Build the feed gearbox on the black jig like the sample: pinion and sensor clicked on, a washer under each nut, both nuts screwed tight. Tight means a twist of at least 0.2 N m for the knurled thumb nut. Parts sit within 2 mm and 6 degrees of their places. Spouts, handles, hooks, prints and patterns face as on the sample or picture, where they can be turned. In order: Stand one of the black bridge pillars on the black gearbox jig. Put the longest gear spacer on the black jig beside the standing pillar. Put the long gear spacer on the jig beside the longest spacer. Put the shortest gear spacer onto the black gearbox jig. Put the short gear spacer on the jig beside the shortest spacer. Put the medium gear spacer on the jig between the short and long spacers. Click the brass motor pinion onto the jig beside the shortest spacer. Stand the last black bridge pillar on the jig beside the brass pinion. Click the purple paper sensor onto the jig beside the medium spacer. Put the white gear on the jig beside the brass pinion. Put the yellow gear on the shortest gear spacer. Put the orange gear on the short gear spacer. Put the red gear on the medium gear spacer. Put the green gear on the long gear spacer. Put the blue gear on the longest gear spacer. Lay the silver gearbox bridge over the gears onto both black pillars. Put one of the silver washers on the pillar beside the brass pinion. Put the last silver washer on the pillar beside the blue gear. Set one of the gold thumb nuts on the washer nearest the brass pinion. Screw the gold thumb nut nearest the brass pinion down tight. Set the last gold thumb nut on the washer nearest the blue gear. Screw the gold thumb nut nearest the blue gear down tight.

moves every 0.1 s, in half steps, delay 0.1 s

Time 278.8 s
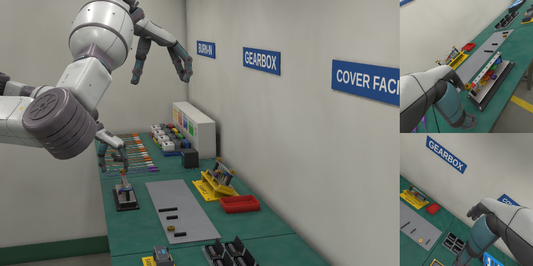C513 R471544606500600500594500534119t521486652i530630654m506630655e427555505 L408654756503600496402504520050t521489653i520393655m508446593e277567795

L502500482i502500500
Li501502501
Li500504501
Li500505501
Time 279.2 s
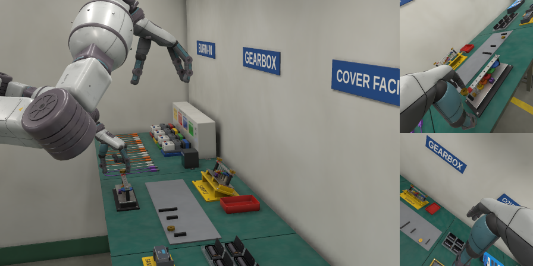C513 R471544606500600500594500534119t521486652i530630654m506630655e427555505 L409654752503600496402504520052t521489653i522389654m508446593e279568795

L497500499i500506500
L496500495i500506500
L495500491i500507500
L492498490
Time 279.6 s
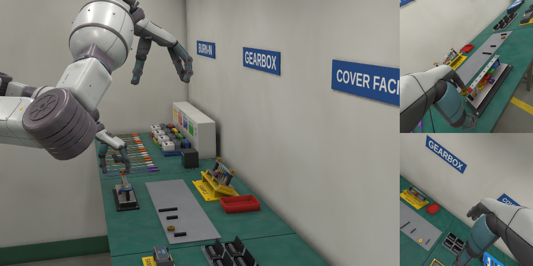C513 R471544606500600500594500534119t521486652i530630654m506630655e427555505 L409654752503600496402504520051t521489653i521390654m508446593e279568795

L490498491i501508500
L488498492i501509500
L486500492i501510500
L487500494
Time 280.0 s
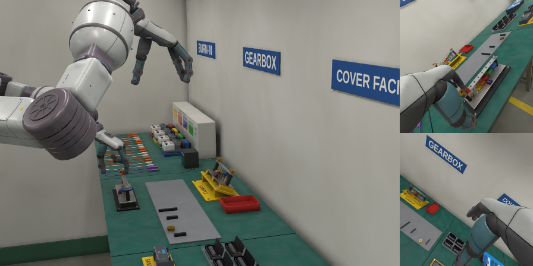C513 R471544606500600500594500534119t521486652i530630654m506630655e427555505 L408654750503600496402504520051t521489653i521390654m508446593e279568795

L485500495i501511501
L485500499i500511501
L484500504i500510500
L487502505
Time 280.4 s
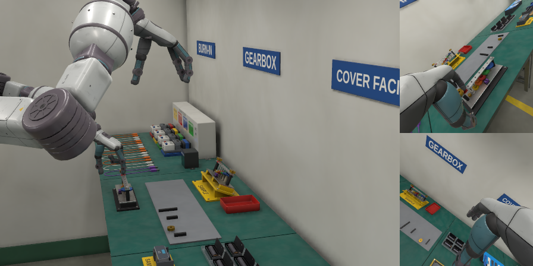C513 R471544606500600500594500534119t521486652i530630654m506630655e427555505 L406653748503600496402504521049t521489653i523395655m508446593e277567795

L488502507
L490500506i498501500
L490500508i498499500
L490500508i498497500
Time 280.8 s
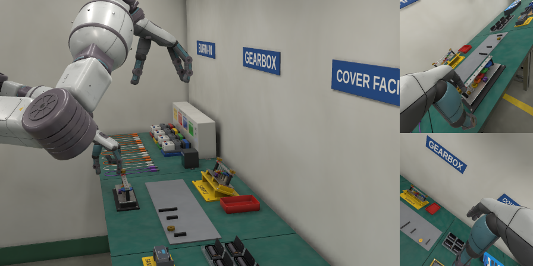C513 R471544606500600500594500534119t521486652i530630654m506630655e427555505 L403654749503600496402504521045t521490653i523402655m508446593e274566794

L491500510i498496500
L494500513i498496500
L495500515i498496500
L497500514i498495500
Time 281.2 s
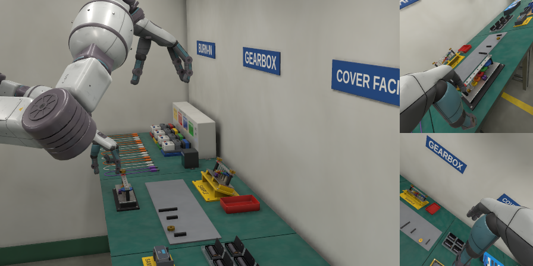C513 R471544606500600500594500534119t521486652i530630654m506630655e427555505 L401654750503600496402504521047t522489653i522399655m508446593e272566794

L499500513i498494500
L501500513i499494499
L503500514
L505500513i499494499
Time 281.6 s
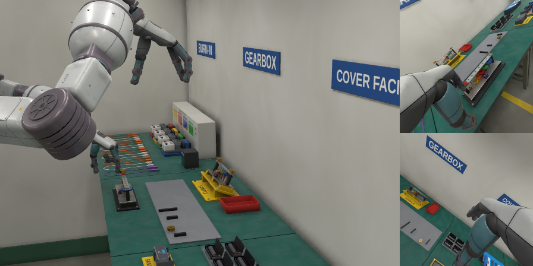C513 R471544606500600500594500534119t521486652i530630654m506630655e427555505 L400654753503600496402504521048t521489653i521397655m508446593e271565794

L507500512
L509500512i499493500
L511500511
L512500508
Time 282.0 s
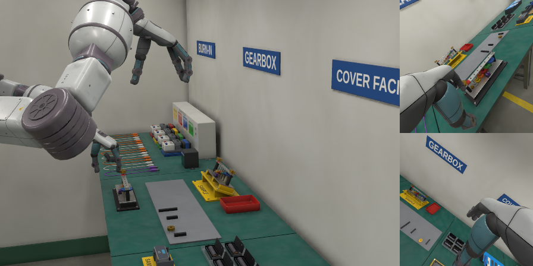C513 R471544606500600500594500534119t521486652i530630654m506630655e427555505 L401654755503600496402504521048t521489653i521397655m508446593e271565794

L515500505i499492499
L516500502
L515500501
L515500499i500491499
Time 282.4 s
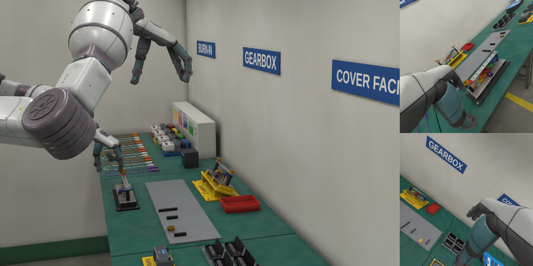C513 R471544606500600500594500534119t521486652i530630654m506630655e427555505 L403654757503600496402504520048t521489653i520396654m508446593e272565794

L516500496i501492500
L515498494i501494500
L512498493i502496500
L512498491i502499500
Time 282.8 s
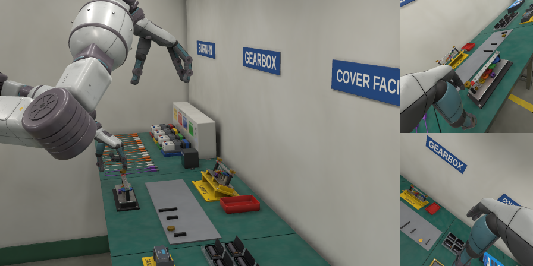C513 R471544606500600500594500534119t521486652i530630654m506630655e427555505 L406654757503600496402504520051t521489653i520390654m508446593e275566795

L511500489i502500500
L511500489i502501500
L508500488i502502501
L506498487i502503501
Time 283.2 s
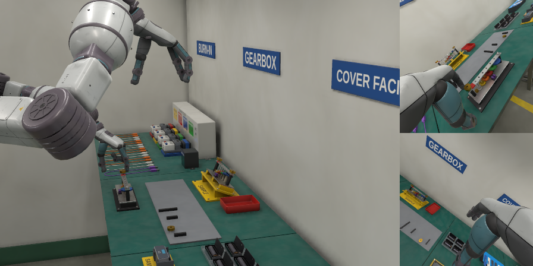C513 R471544606500600500594500534119t521486652i530630654m506630655e427555505 L408654756503600496402504520052t521489653i521389654m508446593e277568795

L503498486i502504501
L503500486i502505500
L501500485i502506500
L498500484i502506500
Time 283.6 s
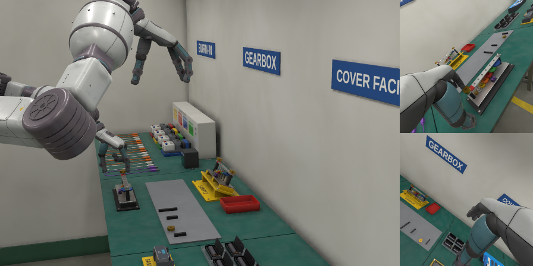C513 R471544606500600500594500534119t521486652i530630654m506630655e427555505 L409654754503600496402504520051t521489653i521390655m508446593e278568795

L496500484i502507500
L492500486i502508501
L491500486
L489500489i501509501
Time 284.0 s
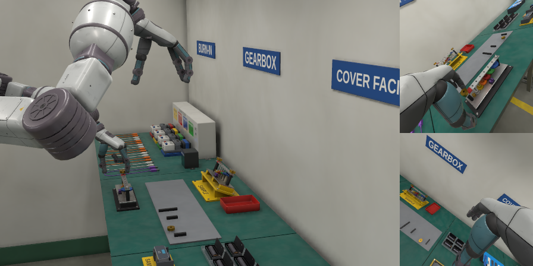C513 R471544606500600500594500534119t521486652i530630654m506630655e427555505 L409654751503600496402504520051t521489653i522390654m508446593e279568795

L489500494i500510500
L487502494
L485502495i499510500
L484502498i499510500
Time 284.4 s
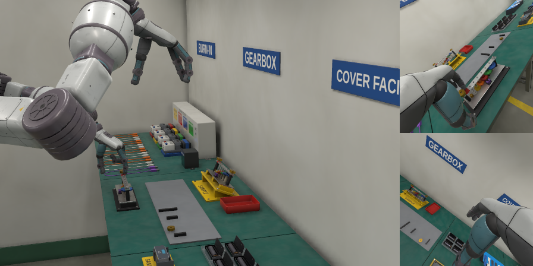C513 R471544606500600500594500534119t521486652i530630654m506630655e427555505 L408653749504600496402504521050t521489653i523392655m508446593e278568795

L485500501i499510500
L486500503
L487500505i498505499
L488502507i498502499
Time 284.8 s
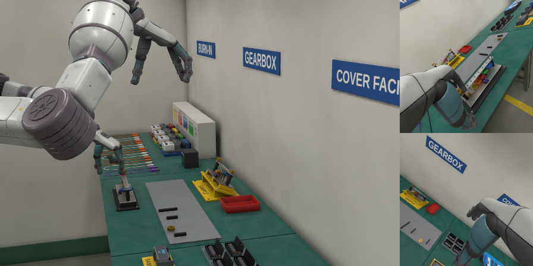C513 R471544606500600500594500534119t521486652i530630654m506630655e427555505 L405653748503600496402504521047t521490653i523400655m508446593e276567795

L490500508i498499500
L490500508i498498500
L491500510i498496500
L492500512i498496500
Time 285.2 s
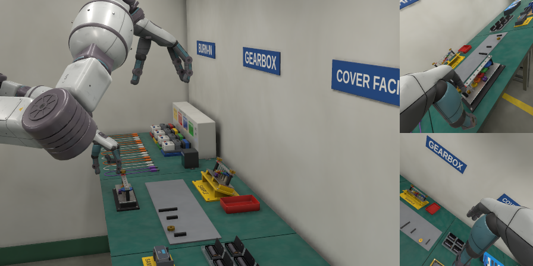C513 R471544606500600500594500534119t521486652i530630654m506630655e427555505 L402654749503600496402504521046t521489653i522400655m508446593e273566794

L494500513i498496500
L497500514i498495500
L499500513
L501500515i499495500
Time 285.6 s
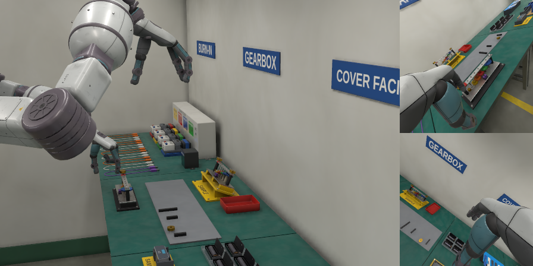C513 R471544606500600500594500534119t521486652i530630654m506630655e427555505 L401654751503600496402504521047t521489653i521398655m508446593e271565794

L501500515i499495500
L503500514i499494499
L507500512i499494499
L509500512
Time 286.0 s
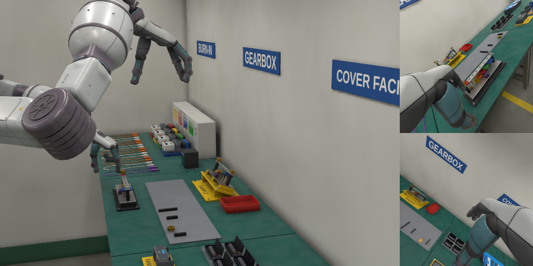C513 R471544606500600500594500534119t521486652i530630654m506630655e427555505 L400653754503600496402504521048t521489653i521396655m508446593e270565794

L508500510i499493500
L510500509
L513500506i500492500
L515500505i500492499
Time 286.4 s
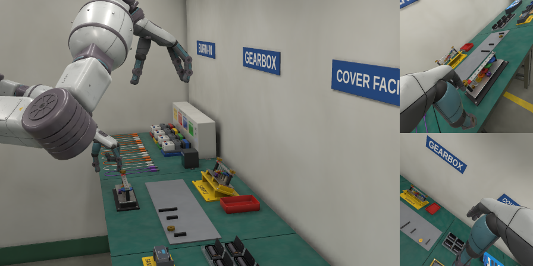C513 R471544606500600500594500534119t521486652i530630654m506630655e427555505 L401654756503600496402504520048t521489653i521396655m508446593e271565794

L516500502
L515500501
L514500497
L515500494i501494500
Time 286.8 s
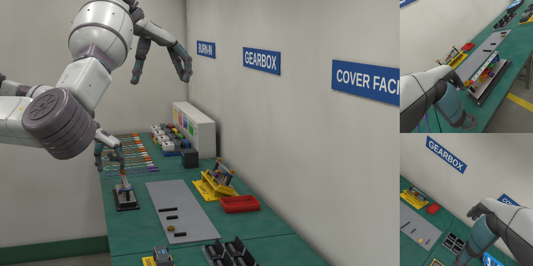C513 R471544606500600500594500534119t521486652i530630654m506630655e427555505 L404654758503600496402504520050t521489653i520393654m508446593e273566794

L515500494
L512498493i502497500
L511498489e514498503
L511498489i502500500
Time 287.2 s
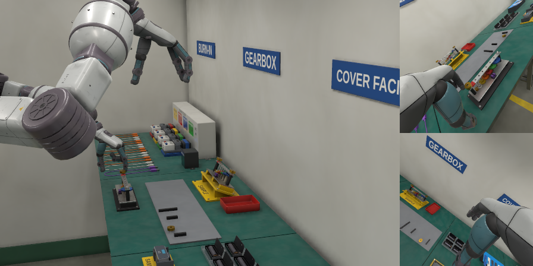C513 R471544606500600500594500534119t521486652i530630654m506630655e427555505 L407654757503600496402504520051t521489653i520390654m508446593e275567795

L510498488i502501500
L506500487i502503501
L504500488i502503501
L503500486i502504501
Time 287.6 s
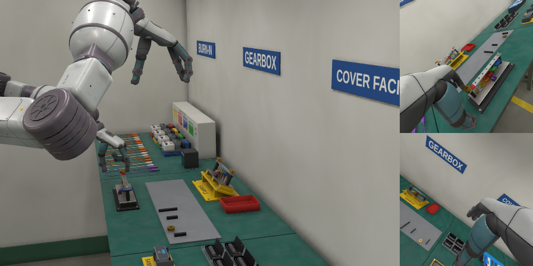C513 R471544606500600500594500534119t521486652i530630654m506630655e427555505 L409654755503600496402504520052t521489653i521389654m508446593e278567795

L501500485i502505500
L499500485i502506500
L497500486i502507500
L496500484i501508501
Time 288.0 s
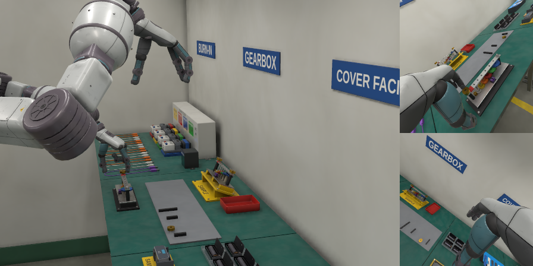C513 R471544606500600500594500534119t521486652i530630654m506630655e427555505 L409654753503600496402504520052t521489653i522390654m508446593e279568795

L494500485i501509501
L491500488i501509501
L488500492i501510500
L488500492
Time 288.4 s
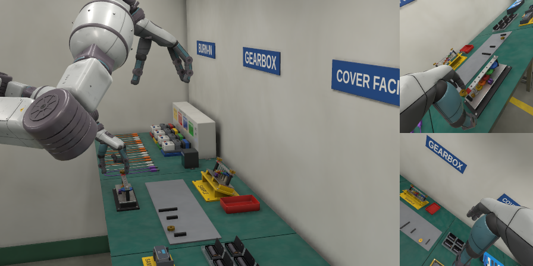C513 R471544606500600500594500534119t521486652i530630654m506630655e427555505 L409654750503600496402504520051t521489653i522391655m508446593e279568795

L487500494i500511500
L486500497i499511500
L485500499
L485502501
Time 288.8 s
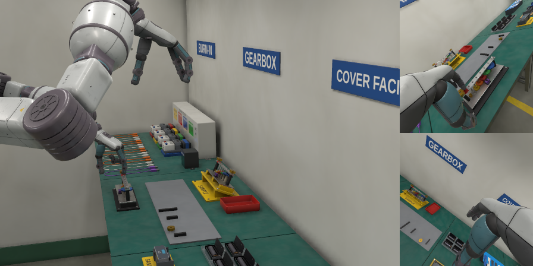C513 R471544606500600500594500534119t521486652i530630654m506630655e427555505 L407653749503600496402504521050t521489653i523393655m508446593e278567795

L485502506
L486502508i498503500
L488500509
L490500508i498498500
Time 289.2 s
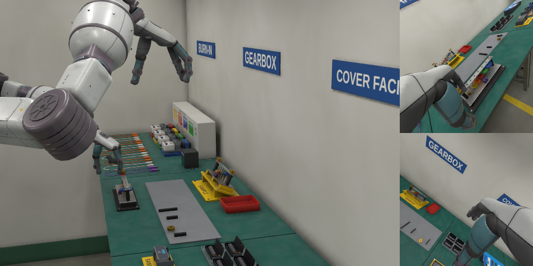C513 R471544606500600500594500534119t521486652i530630654m506630655e427555505 L404654749503600496402504521045t521490653i523402655m508446593e275567795

L491500510i498499500
L492500512i498499499
L491500516i497500499
L492500518i497501499
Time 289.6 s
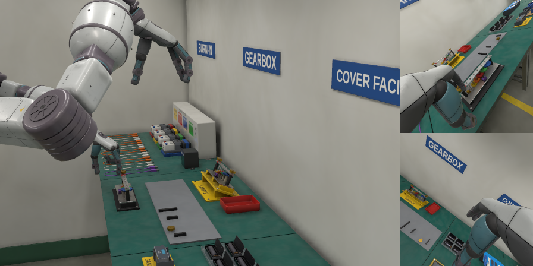C513 R471544606500600500594500534119t521486652i530630654m506630655e427555505 L402654749503600496402504522048t521489653i523396655m508446593e273566794

L495498521
L500498522i496502500
L500498523
L503500525
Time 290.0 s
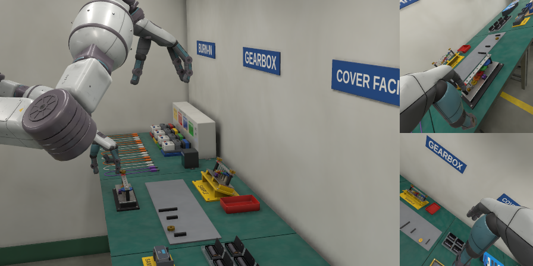C513 R471544606500600500594500534119t521486652i530630654m506630655e427555505 L401654751503600496403504523049t521489653i524395655m508446593e272565794

L502502499500500500500i494501499
hold
Li497498499
Li499498500
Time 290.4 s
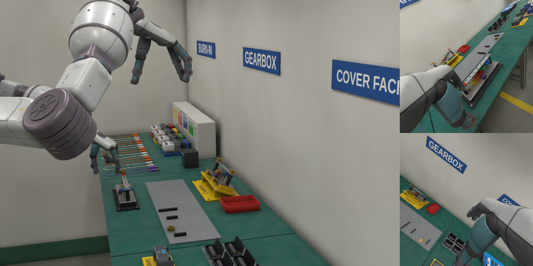C513 R471544606500600500594500534119t521486652i530630654m506630655e427555505 L400654751503600495403504524048t521489653i520397655m508446593e272565794

Li499497500
Li500496500
L500500500t500497497i501502494
L497500499t501493490i502506488
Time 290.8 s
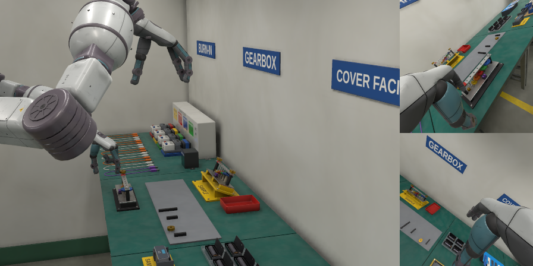C513 R471544606500600500594500534119t521486652i530630654m506630655e427555505 L400654751503600496403504523048t522489653i520397654m508446593e272565794

L495502498500492500500t502489483i503509484
L492504501500476500500t502491483i503509487
L496506506502466499500t501492490i502509493
L502508510502464499500t501492496i501503497
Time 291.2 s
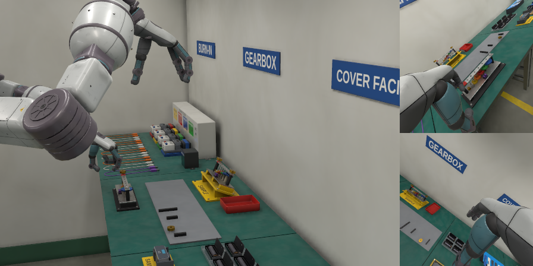C513 R471544606500600500594500534119t521486652i530630654m506630655e427555505 L400654751503600496401504515031t524478637i524407638m508446593e270565794

L511510511502464499500t500497499i500502499
L515510511503464501500i500502500
L521510509503464501500
L524506508502462499500t500498500
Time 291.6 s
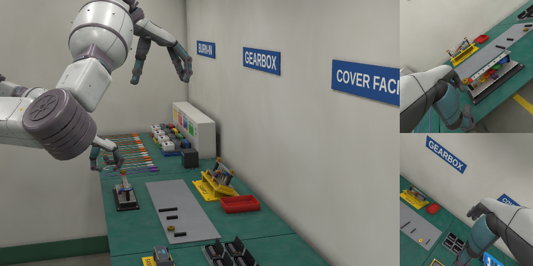C513 R471544606500600500594500534119t521486652i530630654m506630655e427555505 L401656753504600497401503488023t524472634i525412635m508446593e273567794

L526504505502462499500t500498499i500502499m500500499
L527504503502464499500t500499500i500501500m500499500
L530504499502464499500i500501500
L531500497503464501500t500499500i500499500e562520504
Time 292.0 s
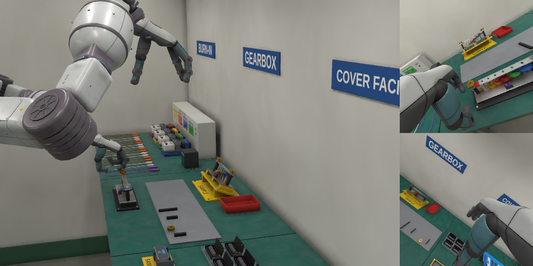C513 R471544606500600500594500534119t521486652i530630654m506630655e427555505 L407658755504600499409504459021t524471633i525414635m508446593e283573795

L531498492503464501500
L530500489503464501500
L527502486501472502500m500501500
L522502485501486502500
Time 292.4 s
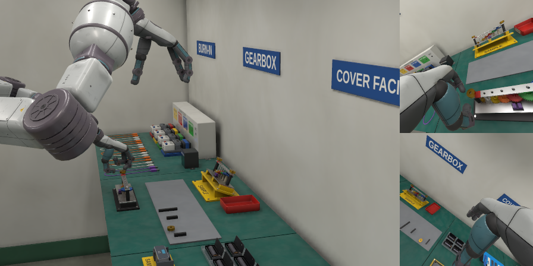C513 R471544606500600500594500534119t521486652i530630654m506630655e427556505 L413658754504600501421504438020t524470633i525413635m508445593e294576796

L513502489
hold
L502500499
L500500500
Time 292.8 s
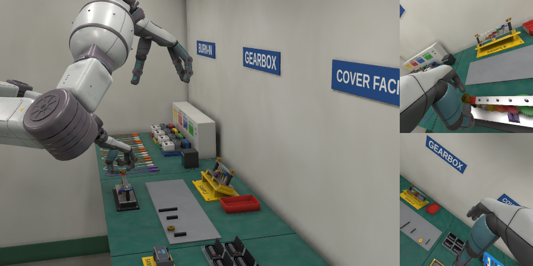C513 R471544606500600500594500534119t521486652i530630654m506630655e427556505 L416658752503600501425503433020t524470633i525413635m508446593e300579795

hold
L499502498t500497500i500503500
Lt500495500i500505500
L501502497
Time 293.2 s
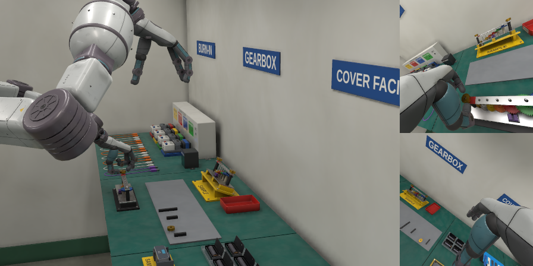C513 R471544606500600500594500534119t521486652i530630654m506630655e427556505 L416658751503600501425503434018t524468633i525415635m508446593e300579795

Li501505500
L500502500i501505500
Lt500503500i501505500
L500500500500508500500t500504500i500505500
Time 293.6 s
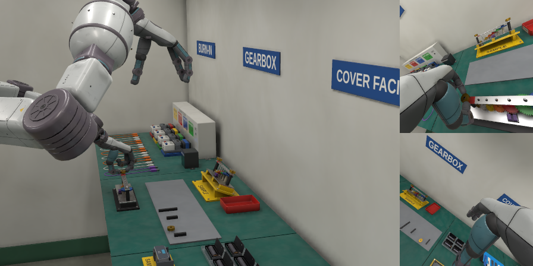C513 R471544606500600500594500534119t521486652i530630654m506630655e427556505 L416658751503600501425503434011t524465633i526421635m508446593e301579795

L500500500500524500500t500497499i500504499m500500499
L500500500500534500500t501486495i502511494m500500497
L500500500500536500500t502478491i504518489m500501496
L502500499500536500500t502478490i504520488m500500496
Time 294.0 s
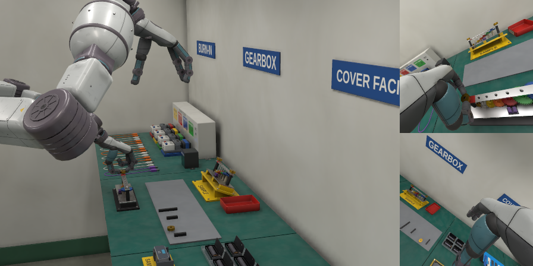C513 R471544606500600500594500534119t521486652i530630654m506630655e427556505 L417659751503600501415503448008t524463632i527424634m509446591e297578795

L502498499499534498500t502478490i504522488m500500496
L504498499499532498500m500500496
L503498497498532501500m500500496
L504498499498526501500m500500496
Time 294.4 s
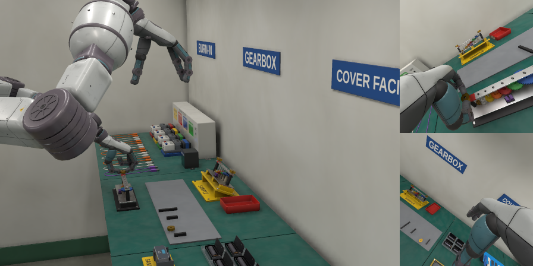C513 R471544606500600500594500534119t521486652i530630654m506630655e427556505 L417658752504600501405504470007t526462632i527424635m509446586e292575796

L502500499500518500500
L502500499500512500500m500500496
L501500497500510500500
L501500497500510500500e498492501
